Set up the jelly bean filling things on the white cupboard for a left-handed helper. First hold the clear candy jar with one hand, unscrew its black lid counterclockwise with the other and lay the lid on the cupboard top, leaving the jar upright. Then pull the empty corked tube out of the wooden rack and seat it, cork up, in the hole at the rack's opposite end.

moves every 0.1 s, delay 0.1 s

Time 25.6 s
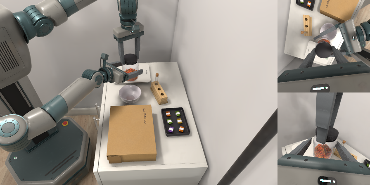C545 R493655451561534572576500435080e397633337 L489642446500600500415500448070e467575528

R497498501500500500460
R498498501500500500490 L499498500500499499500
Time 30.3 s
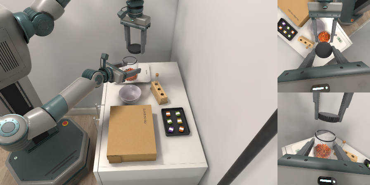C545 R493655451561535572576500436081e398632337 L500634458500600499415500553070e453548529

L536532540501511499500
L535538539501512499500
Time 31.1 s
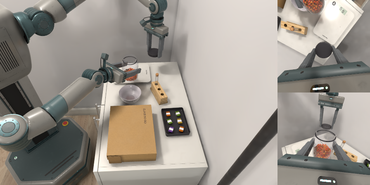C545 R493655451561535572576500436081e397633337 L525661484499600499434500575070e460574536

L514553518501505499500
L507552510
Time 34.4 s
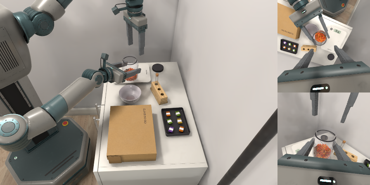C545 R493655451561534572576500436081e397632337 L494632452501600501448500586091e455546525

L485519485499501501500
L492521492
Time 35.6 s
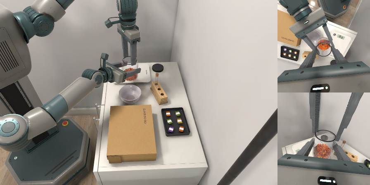C545 R493655451560535572577500436081e398632338 L489642447500600500450500586065e459548522

L498500500500500499490
L498500501500500500490
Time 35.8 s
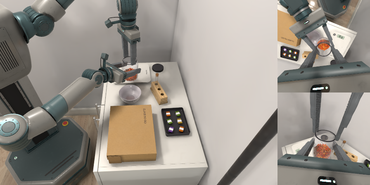C545 R493655451560535572577499436081e398632338 L489642447500600500450500586065e459548522

hold
hold
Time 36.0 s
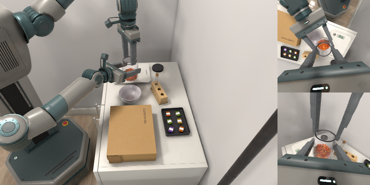C545 R493655451561535572577499436081e398632338 L489642447500600500450500586065e459548522

hold
hold
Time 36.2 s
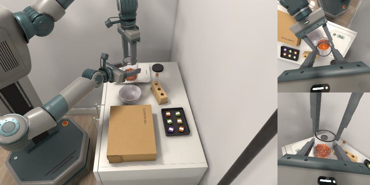C545 R493655451560535572577499436081e398632338 L489642447500600500450500586065e459548522

hold
hold
R498497499501500500538
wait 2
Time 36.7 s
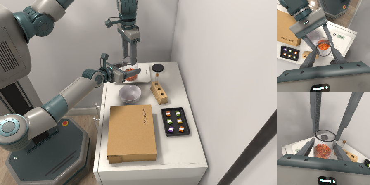C545 R493655451560534572577499436102e398632337 L489642447500600500450500586065e459548522

L498498499
R497499499 L499497500
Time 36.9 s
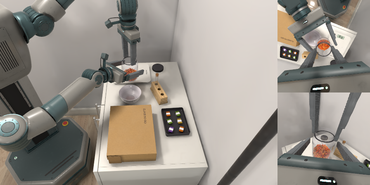C545 R493655451560534572577500436119e397632337 L489642447500600500450500586065e459548522

R494499495 L501496502
R489499489 L505494507
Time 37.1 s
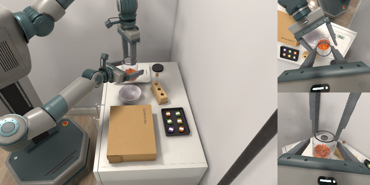C545 R493655451560534572577500436119e397633337 L489642447500600500450500586065e459548522

R483499482 L510492511
R476498475 L519492516
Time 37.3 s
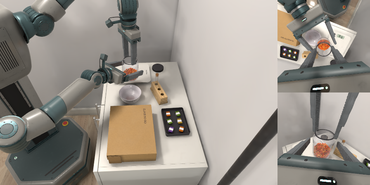C545 R491655449560534572577500436119e395634334 L490641448500600500450500587065e458549524

R471498468e480505465 L530494520
R468496464e477503461 L540496522500501499500
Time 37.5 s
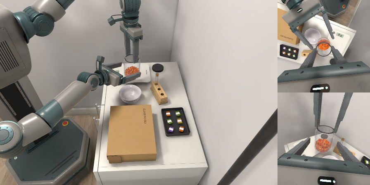C545 R487655444561534572576500435119e392636328 L494640451500600500450500587065e458551526

R467493463e475500460 L549500523500502499500
R466490463500500500503e474496460 L554502524
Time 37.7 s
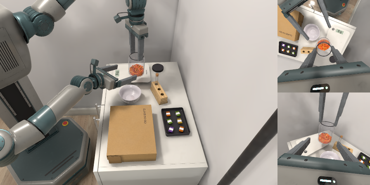C545 R482654437561534572576500435119e387637320 L502640455500600499450500587065e459554526

R466487463e473491459 L556503525501502499500
R465485462 L557504525501502499500
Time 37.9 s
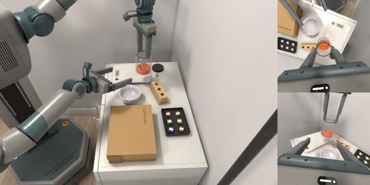C545 R476653430561534571576500435122e382636313 L512641459499600499451500587065e461556525

R465484461 L557504525
R465484461500499500504 L555508523500502499500
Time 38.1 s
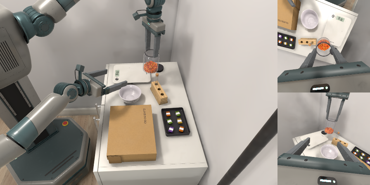C545 R470650424561534571576500435122e376635306 L522642464499600500453500588065e464558523

R465484462e468480461 L551514520500502498500
R467485464e468477463 L543523515500502498500
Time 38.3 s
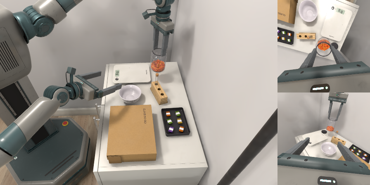C545 R464648417561534571576500435126e370632299 L532643468499600499454500589065e467560520

R470486467e470478468 L533531510
R475489473e475481475 L523534506501501499500
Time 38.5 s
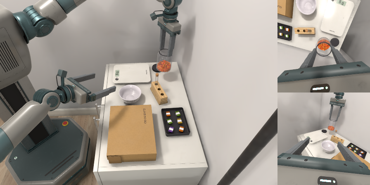C545 R459645410561534571576500435126e365629293 L539648470499600499454500589065e471563516

R482491481e482485482 L514533503
R488494489e490489490 L507527500500501499500
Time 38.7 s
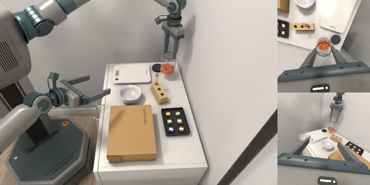C545 R455643405561534571576500435126e361627290 L544655471500600500455500589065e473565514

L502520500
L499513500
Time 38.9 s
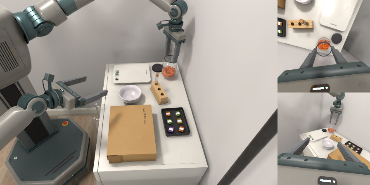C545 R453643403561534572576500435126e359625288 L545660471500600500455500589065e474567513

L498507500
L498504500500500500527
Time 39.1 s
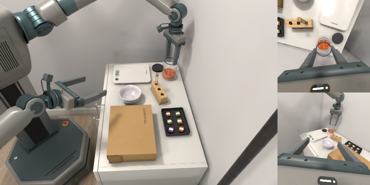C545 R453643403561534572576500436126e359625288 L545662471500600500456500590065e475568513

hold
hold
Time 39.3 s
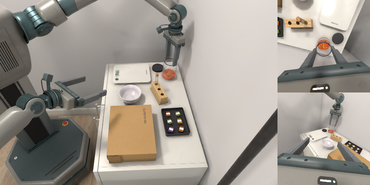C545 R453642403561534572576500436126e359625288 L545663471500600500456500590087e475568513

hold
L498499500
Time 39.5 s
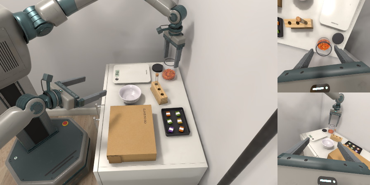C545 R453643403561534572576500436126e359625288 L545663471500600500456500590092e475568513

hold
R498499500
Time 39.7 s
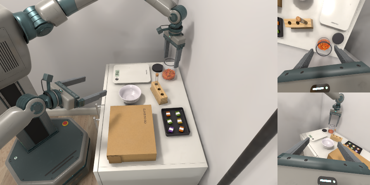C545 R453643403561534572576500436126e359625288 L545663471500600500456500590092e475568513

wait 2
L499494500
L498489500500500500497
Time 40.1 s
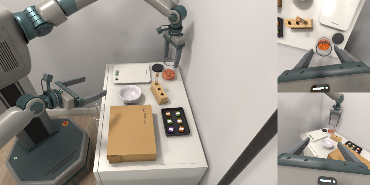C545 R453643403561534572576500436126e359625288 L545663471500600500456500590092e475568513

L496482498500501499500
L492477494501501498500
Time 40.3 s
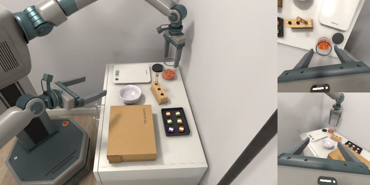C545 R453643403561534572576500436126e359625288 L545661471500600500456500590089e474567513

L486475487502502495493
L479477479503504492480
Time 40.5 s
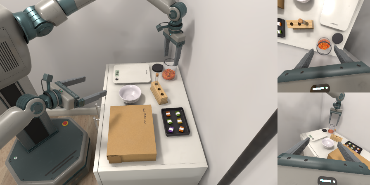C545 R453643403561534572577500436126e359625288 L544659471501600500456501590089e474566514

L470483470503506490500
L464488464504507488488e489474499
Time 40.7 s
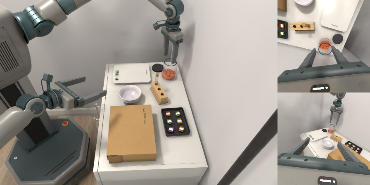C545 R453643403561534572577500436126e359625288 L540654466507600502459501591069e470561516

L461493460504508486500e490470492
L461497460505509484492e493469484
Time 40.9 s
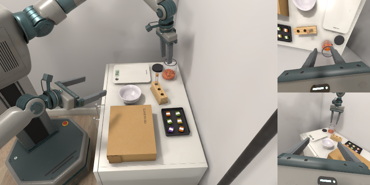C545 R453643403561534572577500436126e359625288 L534652459515599504463502593057e468556515

L465503463505510482500
L470510467506512480500
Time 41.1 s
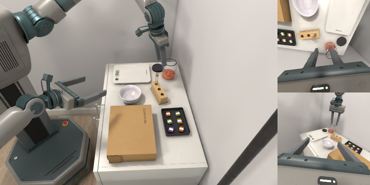C545 R453643403561534572577500436126e359625288 L527652452526596506468502595049e467550512

L476517473506512479500
L482520478506512480497
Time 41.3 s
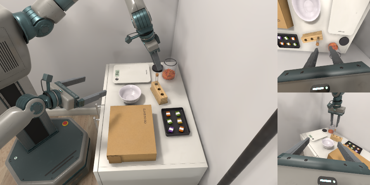C545 R453643403561534572577500436126e359625288 L523654447538592508476501597049e468547506

L487517484504510484500
L492512489502507488500
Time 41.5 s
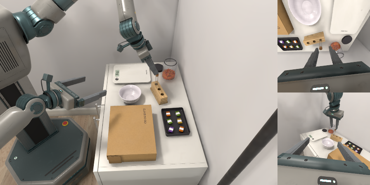C545 R453643403561534572576500436126e360625288 L520658443550586509483500598046e471547501

L495505494501504493500
hold
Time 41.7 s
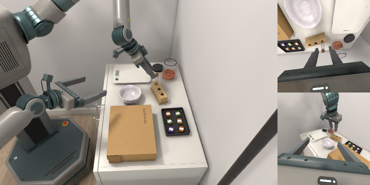C545 R453643403561534572576500436126e360625288 L519660441556583508486500599046e472549499

hold
L499499500
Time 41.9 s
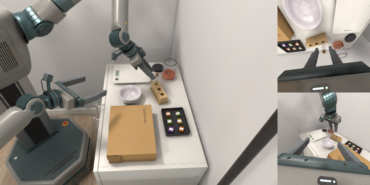C545 R453643403561534572576500436126e359625288 L518660441557582508487500599046e472549499

hold
hold
hold
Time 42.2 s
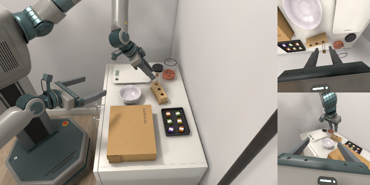C545 R453643403561534572576500436126e359625288 L519661441557582507487500599046e472549499

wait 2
L500499501
hold
L499499500
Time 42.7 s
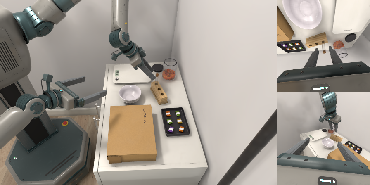C545 R453643403561534572576500436126e359625288 L519661441557582507487500599046e472549499

hold
hold
L501502500500500500497
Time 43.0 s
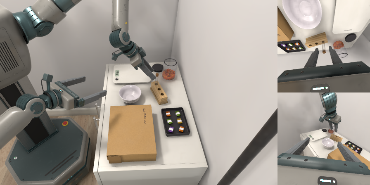C545 R453643403561534572576500436126e359625288 L519661441557582507487500599046e472549499

L505507501500500500490
L510515501
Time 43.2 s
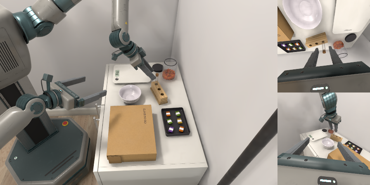C545 R453643403561534572576500436126e359625288 L519661441557582507487500599036e473550499

L514520501499500500494
L514521501
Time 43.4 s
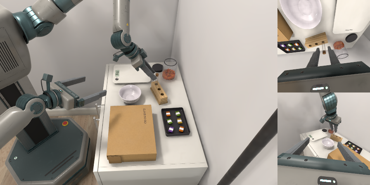C545 R453643403561534572576500436126e359625288 L521664441557582508487500599030e475553498

L513519501
L510514501
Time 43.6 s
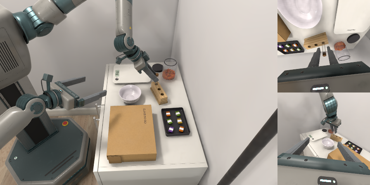C545 R453643403561534572576500436126e359625288 L524669441557582507487500599030e476555498

L506509501
L503504501
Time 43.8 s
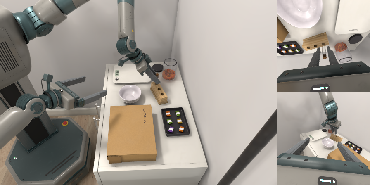C545 R453643403561534572576500436126e359625288 L526671441557582507487500599030e477557497

L500501500500501500497
hold
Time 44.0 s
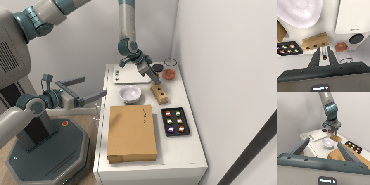C545 R453643403561534572576500436126e359625288 L527672442557582507487500599029e477558498

L499499500500500500486
hold
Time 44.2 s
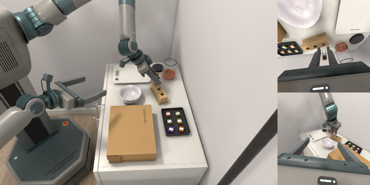C545 R453643403561534572576500436126e359625288 L527672442557582507488500599016e477558498

L499499500500500500496
hold
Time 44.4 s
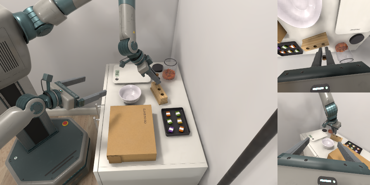C545 R453643403561534572576500436126e359625288 L527672442557582507488500599015e477558497

hold
L498496500
L498492500
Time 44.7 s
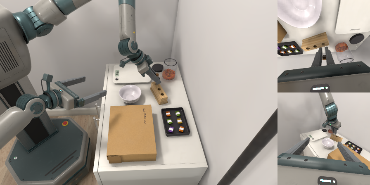C545 R453643403561534572576500436126e359625288 L527672442557582507488500599015e477557498

L498484500
L498476500
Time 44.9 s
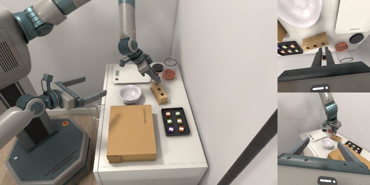C545 R453643403561534572576500436126e359625288 L527671441557582507488500599015e477557498

L499471500e490481502
L499469500
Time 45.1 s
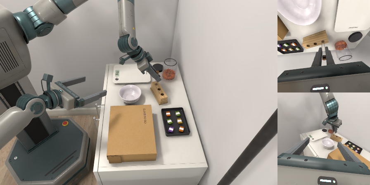C545 R453643403561534572577500436126e359625288 L527665441557582506488501599015e475553500

L500472498
L501475493
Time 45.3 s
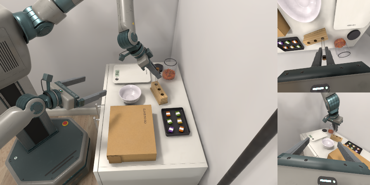C545 R453643403561534572577500436126e359625288 L527660441557582506488501599015e472550500

L505481483
L509486472
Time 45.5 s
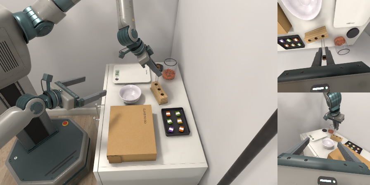C545 R453643403561534572576500436126e359625288 L528657439557582506488501599015e472547498

L511494464
L512501461
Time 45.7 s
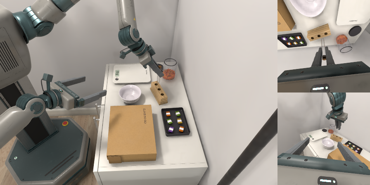C545 R453643403561534572576500436126e359625288 L530655433557582507488500599015e473546492

L510509466
L507514474e514513472
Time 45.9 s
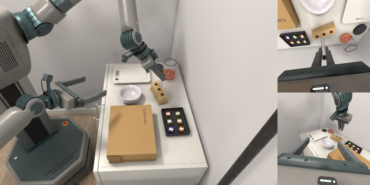C545 R453643403561534572576500436126e359625288 L532657426556582507488500599015e475546484

L503514485e513518486
L500512494e510519497
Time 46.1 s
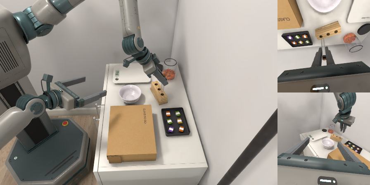C545 R453643403561534572576500436126e359625288 L533660423556582507488500599015e478549481

L500507499e507514501
L499503500
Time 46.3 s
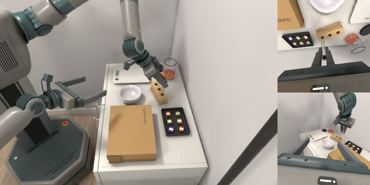C545 R453643403561534572576500436126e360625288 L533661423557582507488500599015e478550481

hold
hold
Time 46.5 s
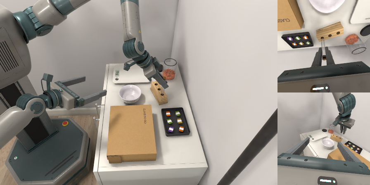C545 R453643403561534572576500436126e359625288 L533662423557582507488500599015e479552482

hold
hold
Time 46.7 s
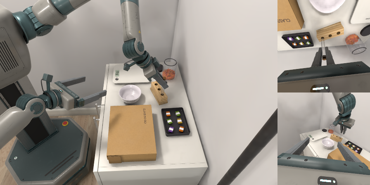C545 R453643403561534572576500436126e359625288 L533662423557582507488500599015e479552482

hold
L499499501
L498500501
L498501501
L498503500
